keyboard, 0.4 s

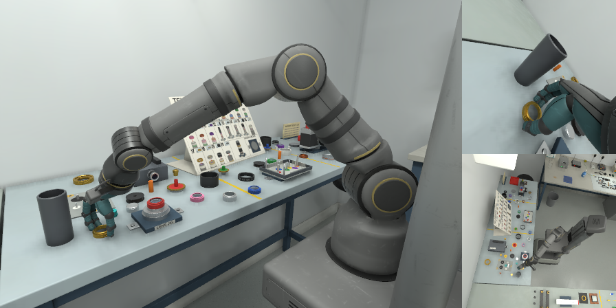R -274 302 472, -1 100 0, -87 0 50, 39, tips 13 11 105, 20 65 106, 6 61 105. Base. Camera 314, 0 27 96, 100 -2 0

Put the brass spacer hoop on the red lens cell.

> x6 thumb 0 -2 0 index -1 -7 0 middle 0 3 0
